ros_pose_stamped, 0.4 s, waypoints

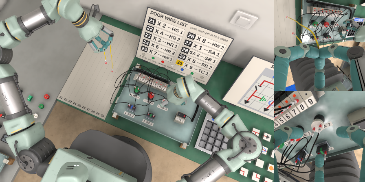R 485 -134 150, -3 14 -99, -86 -50 -5, 65, tips 0 -39 142, 36 21 144, -35 21 144. L 522 188 375, 3 -48 -87, 63 -67 39, 0, tips 0 6 134, 6 -4 134, -6 -3 134. Base. Camera 191 -98 1196, 24 11 -96, 41 -91 0
right_pose: {position: {x: 0.4850, y: -0.1336, z: 0.1499}, orientation: {x: -0.866, y: 0.495, z: 0.047, w: 0.054}}
right_gripper: {position: 0.0648}
right_thumb: {thumb_x: 0.0000, thumb_y: -0.0392, thumb_z: 0.1420}
right_index: {index_x: 0.0356, index_y: 0.0205, index_z: 0.1442}
right_middle: {middle_x: -0.0353, middle_y: 0.0206, middle_z: 0.1441}
left_pose: {position: {x: 0.5221, y: 0.1883, z: 0.3752}, orientation: {x: 0.911, y: 0.328, z: -0.072, w: 0.240}}
left_gripper: {position: 0.0000}
left_thumb: {thumb_x: 0.0000, thumb_y: 0.0060, thumb_z: 0.1341}
left_index: {index_x: 0.0064, index_y: -0.0043, index_z: 0.1338}
left_middle: {middle_x: -0.0065, middle_y: -0.0032, middle_z: 0.1336}
base: {forward: 0.0000, left: 0.0000, turn_left: 0.000}

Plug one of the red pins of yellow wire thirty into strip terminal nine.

right_pose: {position: {x: 0.4847, y: -0.1387, z: 0.1983}, orientation: {x: -0.864, y: 0.494, z: 0.057, w: 0.074}}
right_gripper: {position: 0.0775}
right_thumb: {thumb_x: 0.0000, thumb_y: -0.0469, thumb_z: 0.1463}
right_index: {index_x: 0.0409, index_y: 0.0237, index_z: 0.1468}
right_middle: {middle_x: -0.0403, middle_y: 0.0236, middle_z: 0.1461}
left_pose: {position: {x: 0.4984, y: 0.1027, z: 0.5003}, orientation: {x: 0.870, y: 0.292, z: -0.119, w: 0.379}}
left_thumb: {thumb_x: 0.0000, thumb_y: 0.0006, thumb_z: 0.1302}
left_index: {index_x: 0.0006, index_y: -0.0005, index_z: 0.1293}
left_middle: {middle_x: 0.0005, middle_y: 0.0004, middle_z: 0.1286}
base: {forward: 0.0000, left: 0.0001, turn_left: 0.000}
